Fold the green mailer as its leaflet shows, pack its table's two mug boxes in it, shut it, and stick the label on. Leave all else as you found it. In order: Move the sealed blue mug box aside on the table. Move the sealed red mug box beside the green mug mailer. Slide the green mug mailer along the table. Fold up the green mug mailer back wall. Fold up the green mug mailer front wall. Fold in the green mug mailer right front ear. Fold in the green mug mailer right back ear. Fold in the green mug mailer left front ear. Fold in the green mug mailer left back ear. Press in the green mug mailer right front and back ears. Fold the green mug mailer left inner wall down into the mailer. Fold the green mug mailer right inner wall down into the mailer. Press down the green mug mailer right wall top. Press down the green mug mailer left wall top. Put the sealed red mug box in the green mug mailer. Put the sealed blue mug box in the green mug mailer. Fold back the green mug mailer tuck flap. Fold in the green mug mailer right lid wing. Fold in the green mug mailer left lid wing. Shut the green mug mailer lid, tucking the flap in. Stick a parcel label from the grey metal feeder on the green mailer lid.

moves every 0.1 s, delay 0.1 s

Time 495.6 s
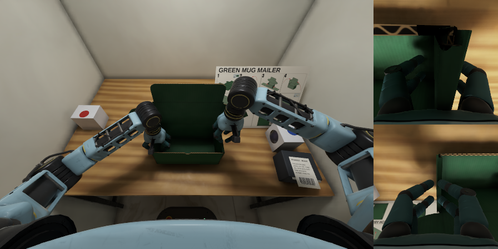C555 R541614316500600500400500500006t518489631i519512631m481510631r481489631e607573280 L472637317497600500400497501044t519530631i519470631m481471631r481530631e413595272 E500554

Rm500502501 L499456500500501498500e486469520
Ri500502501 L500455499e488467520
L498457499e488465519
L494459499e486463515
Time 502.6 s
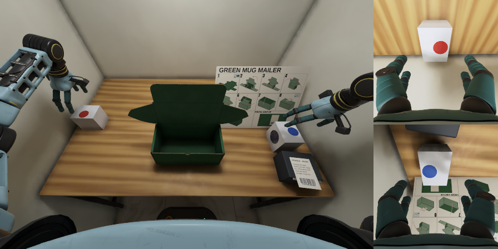C555 R616602327499597526400500498108t518438631i519562631m481562631r481438631e632546237 L381603355475597501497500400107t519562631i519438631m481438631r481562631e395559279 E500554

R499509499 L500509501
R500526499 L499526502500499500500
R500542498500501500500 L498541502500498500500
R501550498 L497549502
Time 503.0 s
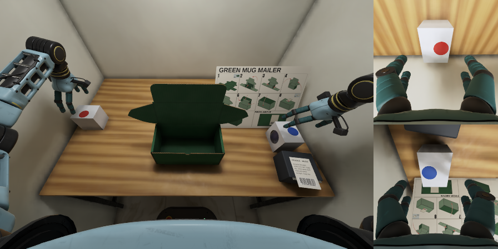C555 R616608327499597526400500498108t518438631i519562631m481562631r481438631e632547238 L381608356474597501498500400107t519562631i519438631m481438631r481562631e396561279 E500554

R500551498 L498552502
R500551498 L499552500
R500542498 L500542499
R499525498 L500525499
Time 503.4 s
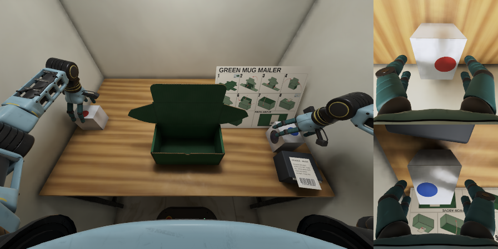C555 R616626327499597526400500499108t518438631i519562631m481562631r481438631e631551240 L380626357474597500499500400107t519562631i519438631m481438631r481562631e400567280 E500554

hold
hold
R500499499
hold
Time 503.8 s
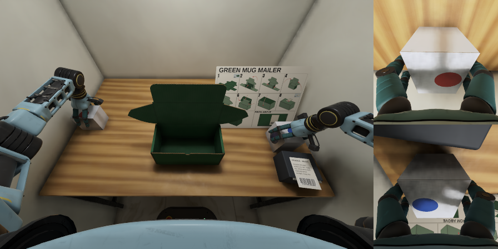C555 R616630326499597526400500499108t518438631i519562631m481562631r481438631e631552241 L380630357474597500499500400108t519562631i519438631m481438631r481562631e400568280 E500554

hold
hold
R500499500
L499498498
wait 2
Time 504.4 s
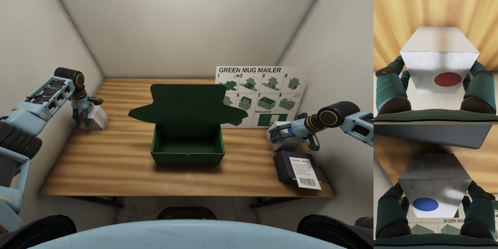C555 R616630327499597526400500499108t518438631i519562631m481562631r481438631e631552241 L380630357474597501499500400108t519562631i519438631m481438631r481562631e400568280 E500554

hold
Rt500505500i500495500m500495500r500505500 L500500499t500495500i500506500m500505500r500495500
hold
Rt500505500i500495500m500495500r500505500 Lt500495500r500495500
Rt500505500i500495500m500495500r500505500 Lt500495500i500505500m500504500r500495500
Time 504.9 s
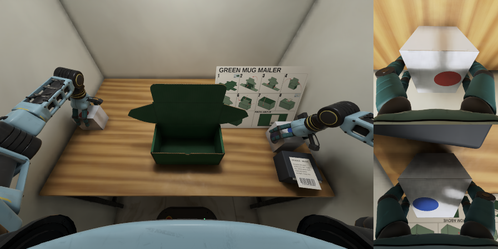C555 R616630327499597526400500499101t518442631i519559631m481559631r481441631e631552241 L380630357474597501499500400100t519558631i519442631m481441631r481559631e400568280 E500554

Rt500505500i500495500m500495500r500505500 Lt500495500i500505500m500504500r500495500
Rt500504500i500495500m500495500r500505500 Lt500495500i500505500m500504500r500495500
Rt500505500i500495500m500495500r500505500 Lt500495500i500505500m500504500r500495500
Rt500505500i500495500m500495500r500505500 Lt500500501i500505500m500504500r500495500
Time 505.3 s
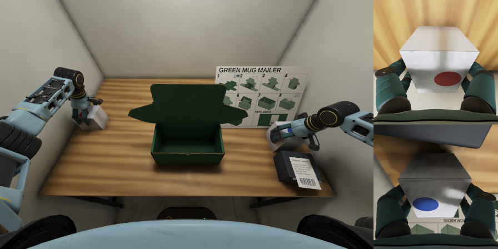C555 R616630327499597526400500499090t518447631i519553631m481553631r481447631e631552241 L380630357474597501499500400089t519553631i519447631m481446631r481553631e400568280 E500554

Rt500505500i500495500m500495500r500505500 Lt500501500i500505500m500504500r500495500
Rt500499500i500495500m500495500r500505500 Li500505500m500504500r500499500
Rt500499500i500499500m500495500r500501500 Li500505500m500504500r500501500
Rt500503500i500496500m500496500r500504500 Lt500501500i500501500m500504500r500501500
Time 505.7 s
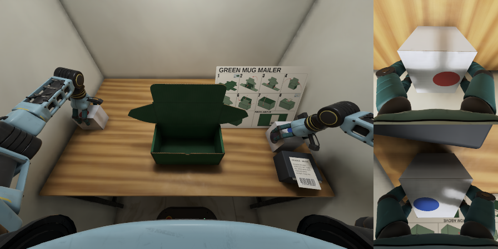C555 R616630327499597526400500499082t518451631i519549631m481549631r481451631e631552241 L380630357474597501499500400084t519552631i519452631m481450631r481550631e400568280 E500554

Rt500508501i500490501m500491501r500510501 Lm500504500
Rt500511500i500485500m500485500r500516500 Lm500504500
Lm500499500
Rr500515500 Lt500496500i500507500m500505500r500494500
Ri500486500 Lt500492501i500512500m500510500r500488501
Lt500490501i500516500m500515500r500484501
